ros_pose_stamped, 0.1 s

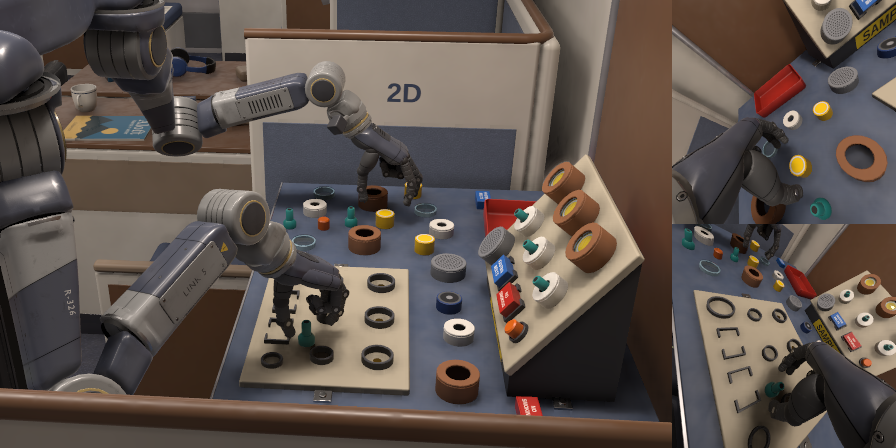R 380 -27 49, 1 0 -100, 76 65 0, 46, tips 15 18 124, 23 78 125, 6 81 125, -10 40 66, -21 39 60. L 484 379 60, 0 0 -100, -100 0 0, 65, tips 15 -7 125, 24 -86 125, 6 -87 125, -10 -40 66, -21 -39 60. Base. Camera 489 -989 699, -6 89 -46, 100 7 0
right_pose: {position: {x: 0.3795, y: -0.0267, z: 0.0486}, orientation: {x: 0.421, y: 0.907, z: 0.001, w: 0.003}}
right_gripper: {position: 0.0464}
right_thumb: {thumb_x: 0.0148, thumb_y: 0.0181, thumb_z: 0.1243}
right_index: {index_x: 0.0233, index_y: 0.0777, index_z: 0.1253}
right_middle: {middle_x: 0.0065, middle_y: 0.0813, middle_z: 0.1253}
right_ring: {ring_x: -0.0097, ring_y: 0.0399, ring_z: 0.0658}
right_little: {little_x: -0.0211, little_y: 0.0386, little_z: 0.0599}
left_pose: {position: {x: 0.4838, y: 0.3792, z: 0.0596}, orientation: {x: 0.707, y: -0.707, z: -0.002, w: 0.000}}
left_gripper: {position: 0.0650}
left_thumb: {thumb_x: 0.0149, thumb_y: -0.0067, thumb_z: 0.1247}
left_index: {index_x: 0.0240, index_y: -0.0864, index_z: 0.1254}
left_middle: {middle_x: 0.0060, middle_y: -0.0869, middle_z: 0.1250}
left_ring: {ring_x: -0.0096, ring_y: -0.0404, ring_z: 0.0661}
left_little: {little_x: -0.0213, little_y: -0.0393, little_z: 0.0596}
base: {forward: 0.0000, left: 0.0000, turn_left: 0.000}

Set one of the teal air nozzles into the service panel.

right_pose: {position: {x: 0.3792, y: -0.0266, z: 0.0488}, orientation: {x: 0.421, y: 0.907, z: 0.001, w: 0.003}}
right_gripper: {position: 0.0290}
right_thumb: {thumb_x: 0.0148, thumb_y: 0.0261, thumb_z: 0.1243}
right_index: {index_x: 0.0233, index_y: 0.0657, index_z: 0.1253}
right_middle: {middle_x: 0.0065, middle_y: 0.0693, middle_z: 0.1253}
right_ring: {ring_x: -0.0098, ring_y: 0.0398, ring_z: 0.0656}
right_little: {little_x: -0.0209, little_y: 0.0386, little_z: 0.0599}
left_gripper: {position: 0.0648}
left_thumb: {thumb_x: 0.0149, thumb_y: -0.0068, thumb_z: 0.1247}
left_index: {index_x: 0.0239, index_y: -0.0872, index_z: 0.1253}
left_middle: {middle_x: 0.0060, middle_y: -0.0871, middle_z: 0.1250}
left_ring: {ring_x: -0.0098, ring_y: -0.0406, ring_z: 0.0658}
left_little: {little_x: -0.0208, little_y: -0.0394, little_z: 0.0600}
base: {forward: 0.0000, left: 0.0001, turn_left: 0.000}
